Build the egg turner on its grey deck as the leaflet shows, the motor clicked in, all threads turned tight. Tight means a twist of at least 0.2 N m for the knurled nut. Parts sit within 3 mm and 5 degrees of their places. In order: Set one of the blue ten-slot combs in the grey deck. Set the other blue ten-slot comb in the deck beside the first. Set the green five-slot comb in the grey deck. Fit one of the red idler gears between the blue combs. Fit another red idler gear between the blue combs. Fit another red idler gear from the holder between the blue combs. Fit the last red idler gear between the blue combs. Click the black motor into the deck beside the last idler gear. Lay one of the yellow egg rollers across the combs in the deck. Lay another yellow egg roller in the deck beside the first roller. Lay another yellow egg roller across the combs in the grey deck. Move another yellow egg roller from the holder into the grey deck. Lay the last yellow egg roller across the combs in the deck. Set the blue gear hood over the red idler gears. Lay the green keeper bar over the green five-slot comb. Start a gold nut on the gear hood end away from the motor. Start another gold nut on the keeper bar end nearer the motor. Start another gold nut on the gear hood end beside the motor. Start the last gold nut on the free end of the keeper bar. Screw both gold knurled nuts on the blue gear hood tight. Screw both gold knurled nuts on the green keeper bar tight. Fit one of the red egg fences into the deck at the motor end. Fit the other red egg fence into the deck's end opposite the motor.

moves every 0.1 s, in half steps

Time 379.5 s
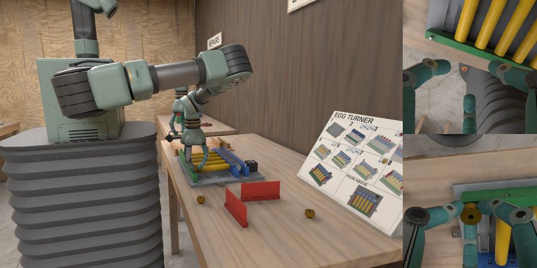C512 R494583475500600500545500589020t500483646i516510646m484510646e522495418 L480560530500600500590500457054t500535647i531482647m469482647e433508581

R499500496500650500500
R499500496500654500500
R499500496500654500500
R499500496500654500500
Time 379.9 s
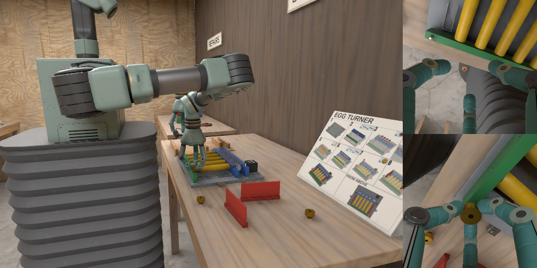C512 R494583475500600500597501526020t500483646i517509646m485510646e524500416 L480560530500600500590500457054t500535647i531482647m469482647e433508581

R499500496500654500500e508548486
R501500496500656498500
R501500496498656500500i479490488m516488490
R501500496498656500500
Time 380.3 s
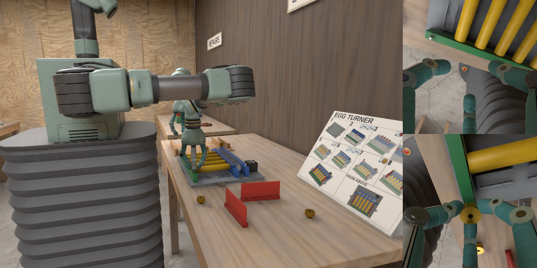C512 R494583475499600500583500444020t500482646i517509646m485509646e525507414 L480560530500600500590500457054t500535647i531482647m469482647e433508581

R499500496500656500500e503556485
R499500494500656498500
R499500494500656498500
R499500494500654500500
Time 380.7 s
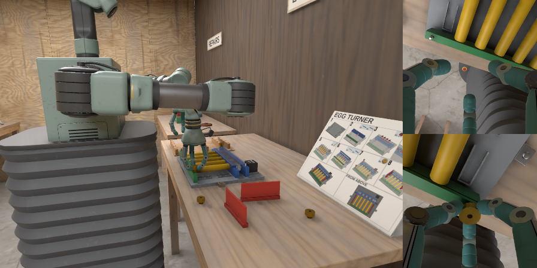C512 R494583475500600500511500401020t500482646i516509646m484508646e525515413 L480560530500600500590500457054t500535647i531482647m469482647e433508581

R499500494500654500500i481491489m517491490
R499498494500654500500
R499498494498656500500e493560493
R499498494498656500500
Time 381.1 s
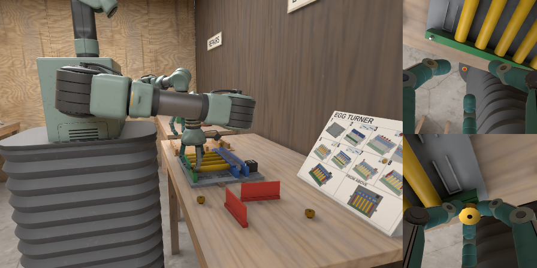C512 R494583475500600501432500427020t500482646i515510645m483509646e524524411 L480560530500600500590500457054t500535647i531482647m469482647e433508581

R497500494500656500500
R497498494500654500500i483489490m519490490
R497498496500654500500
R497498496500652500500
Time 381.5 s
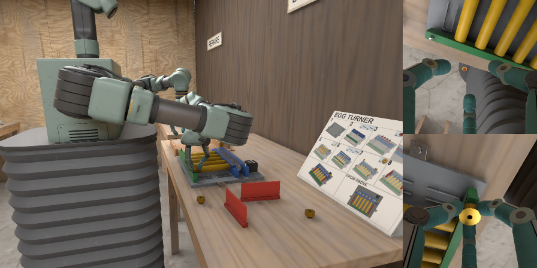C512 R494583475500600501400500503020t500483646i515510645m483509646e522533411 L480560530500600500590500457054t500535647i531482647m469482647e433508581

R497498496500652500500m520490489
R497498496500650500500e491526504
R497498496500648500500e496510503
R497498496500648500500
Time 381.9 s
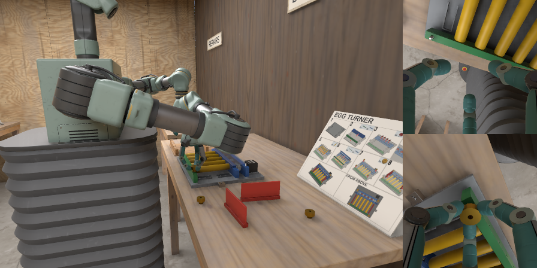C512 R494583475501600500435500576020t500483646i515510646m483510646e520538411 L480560530500600500590500457054t500535647i531482647m469482647e433508581

R497498496500648500500
R497498496500614500500
R500498498500570500500
hold
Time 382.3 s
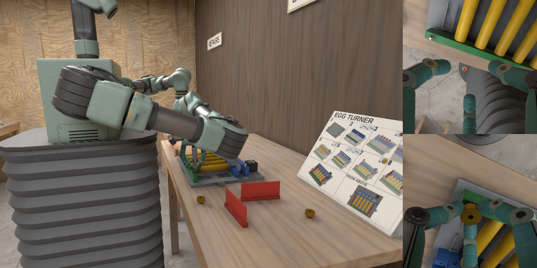C512 R494583475501600500489500599020t500483646i516510646m484510646e519542412 L480560530500600500590500457054t500535647i531482647m469482647e433508581

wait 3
Rt500509496i489493494m512493494
Rt500502499i498499499m502499499
Rt500499500i501501500m499501500
R497500496t500498500i502501500m498501500
Rt500497500i502501500m497502500
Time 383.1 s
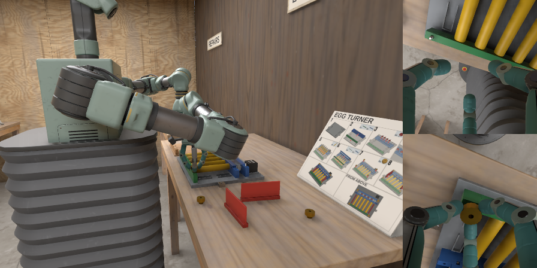C512 R494583475501600500491500600025t500481647i518511646m482511646e519542412 L480560530500600500590500457054t500535647i531482647m469482647e433508581

Rt500494500i504502500m496502500
Ri504502500m496502500
Rt500496500i502501500m498501500
R500498498i501500500m499500500
